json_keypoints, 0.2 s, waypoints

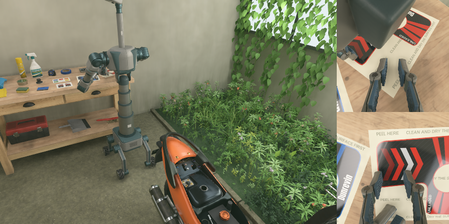R 571 26 347, 28 9 -96, 32 -95 0, 40. L 494 4 343, 59 -49 -64, -63 -78 0, 21. Base. Camera -1956 770 1332, 72 -48 -51, -54 -84 4
{"right": {"points": [537.9, 14.4, 461.5, 561.7, 53.9, 346.7, 580.6, -2.8, 346.7]}, "left": {"points": [422.4, 62.9, 420.0, 480.6, -11.4, 343.1, 506.4, 20.3, 342.9]}, "base": [0.0, 0.0, 0.000]}

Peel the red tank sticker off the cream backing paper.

{"right": {"points": [538.1, 14.2, 461.6, 561.8, 53.6, 346.8, 580.7, -3.0, 346.7]}, "left": {"points": [422.5, 62.5, 418.0, 480.7, -11.7, 341.1, 506.5, 19.9, 340.9]}}
